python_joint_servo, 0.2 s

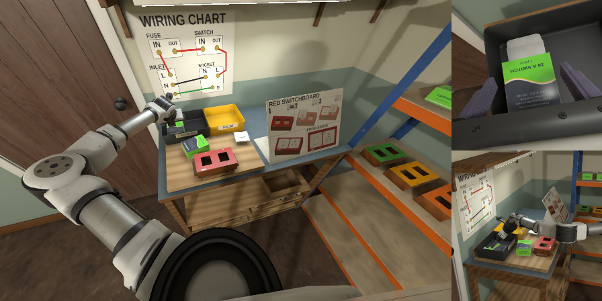R joints -60 98 98 88 110 52 -48, 923 188 116, 63 11 -77, 17 -99 0, 95. Torso joints 660. Base. Camera 249 -9 600, 67 -8 -74, -12 -99 0
arm.servo_j([-1.052, 1.704, 1.715, 1.534, 1.926, 0.908, -0.838])
arm.gripper.move(0.095)
torso.move(0.660)
base.move(0.000, 0.000, 0.000)

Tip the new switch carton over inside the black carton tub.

pass
